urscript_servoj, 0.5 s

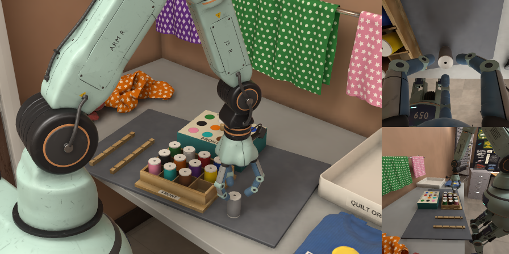R joints 18 26 128 7 19 96, 346 -120 865, 1 0 -100, -51 -86 0, 44, tips 0 -30 146, 26 15 146, -26 15 146. Torso joints 286. Base. Camera -447 -712 1603, 64 59 -50, 68 -74 0
servoj([0.3166, 0.4466, 2.2300, 0.1188, 0.3387, 1.6783])
rq_move(176)
set_thumb([0.000, -0.030, 0.146])
set_index([0.026, 0.015, 0.146])
set_middle([-0.026, 0.015, 0.146])
set_torso([0.286])
set_base([0.000, 0.000, 0.0000])

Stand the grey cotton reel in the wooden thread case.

servoj([0.3156, 0.5015, 2.2286, 0.1402, 0.2847, 1.6572])
rq_move(190)
set_thumb([0.000, -0.026, 0.146])
set_index([0.023, 0.013, 0.146])
set_middle([-0.022, 0.013, 0.146])
